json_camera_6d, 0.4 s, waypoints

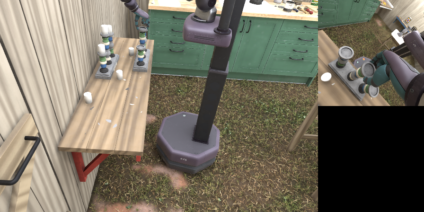R -110 -525 1510, -7 76 65, 96 -14 26, 33, tips 17 14 124, 16 80 126, 7 45 62, -10 43 56, -22 42 51. Base. Camera 1625, 6 -77 -64
{"arm": {"position": [-0.110, -0.525, 1.510], "rotation": [-0.286, -0.637, 0.716, 0.956, -0.138, 0.260], "gripper": 0.033, "thumb": [0.017, 0.014, 0.124], "index": [0.016, 0.080, 0.126], "middle": [0.007, 0.045, 0.062], "ring": [-0.010, 0.043, 0.056], "little": [-0.022, 0.042, 0.051]}, "base": [0.000, 0.000, 0.000]}

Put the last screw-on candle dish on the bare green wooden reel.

{"arm": {"position": [-0.108, -0.526, 1.511], "rotation": [-0.109, -0.641, 0.759, 0.992, -0.021, 0.124], "gripper": 0.036, "thumb": [0.017, 0.011, 0.124], "index": [0.016, 0.082, 0.125], "middle": [0.007, 0.045, 0.063], "ring": [-0.010, 0.044, 0.056], "little": [-0.021, 0.042, 0.051]}, "base": [0.000, 0.000, 0.000]}
